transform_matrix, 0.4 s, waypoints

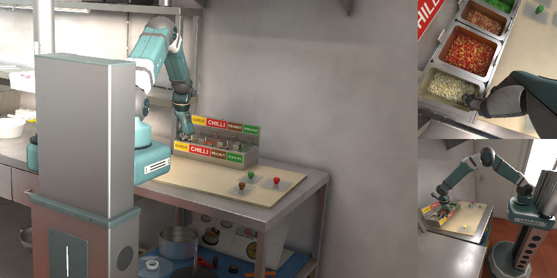R 658 226 891, 26 60 -76, -20 -74 -65, 0, tips 55 42 117, 20 40 116, 5 40 64. Base. Camera -958 -843 1395, 84 48 -25, 51 -86 5
matrix: 0.944 -0.198 0.264 0.658 -0.321 -0.737 0.595 0.226 0.077 -0.646 -0.759 0.891; gripper: 0.000; thumb: 0.055 0.042 0.117; index: 0.020 0.040 0.116; middle: 0.005 0.040 0.064
base: 0.000 0.000 0.000

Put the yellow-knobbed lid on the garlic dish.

matrix: 0.944 -0.197 0.264 0.657 -0.321 -0.739 0.593 0.226 0.078 -0.645 -0.760 0.894; thumb: 0.049 0.045 0.119; index: 0.020 0.044 0.118
